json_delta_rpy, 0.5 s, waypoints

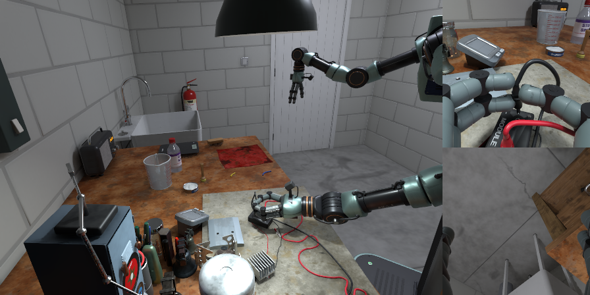R 657 -237 1092, 0 0 -100, 0 100 0, 126, tips 0 -75 146, 12 74 147, -12 74 147. L 467 574 933, 94 31 -11, 31 -95 -1, 2, tips 0 11 129, 12 -9 130, -12 -8 130. Camera 124 1151 1410, 57 -72 -39, -80 -60 -6

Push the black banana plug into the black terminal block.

{"right": {"position": {"x": -0.1, "y": 0.0, "z": 0.2}, "rotation": {"roll": 0.1, "pitch": -0.1, "yaw": 0.0}}, "left": {"position": {"x": 0.1, "y": -0.4, "z": -3.3}, "rotation": {"roll": 0.0, "pitch": 0.2, "yaw": -0.1}, "grip": 0.00, "thumb": {"thumb_x": 0.0, "thumb_y": -14.1, "thumb_z": -9.5}, "index": {"index_x": 0.0, "index_y": 12.3, "index_z": -7.4}, "middle": {"middle_x": 0.0, "middle_y": 10.9, "middle_z": -6.7}}}
